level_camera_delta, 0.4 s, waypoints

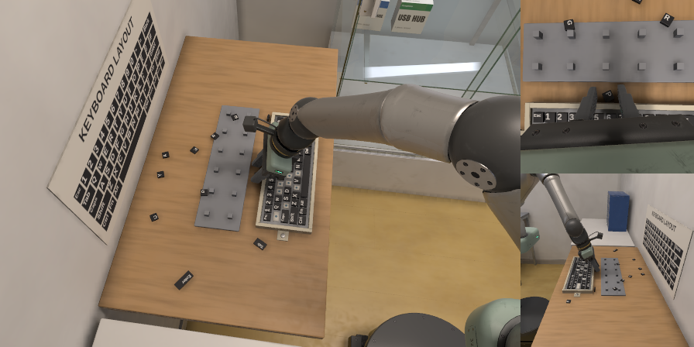R -13 779 450, -45 89 1, 4 1 100, 31. Base. Camera 1652, -1 87 49, 100 1 0

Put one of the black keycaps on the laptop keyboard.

R500507500500500500500 B500500500
